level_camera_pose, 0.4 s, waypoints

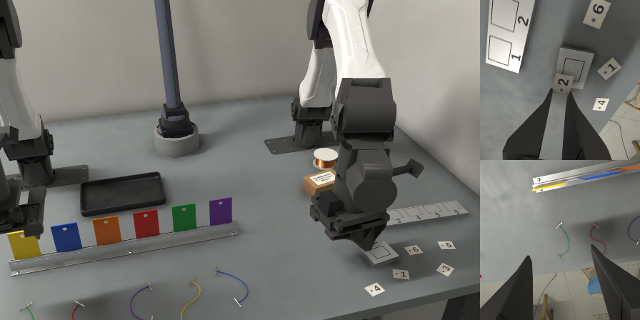R -319 454 521, 3 100 -6, 96 -1 29, 75. L 210 546 619, -2 100 -1, 38 0 -92, 20. Camera 582, 0 53 85, 100 -1 0
R420613380503600494596499529075 L552637405498600499538500408020

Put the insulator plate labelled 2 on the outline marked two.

L555633420487599496531500405019
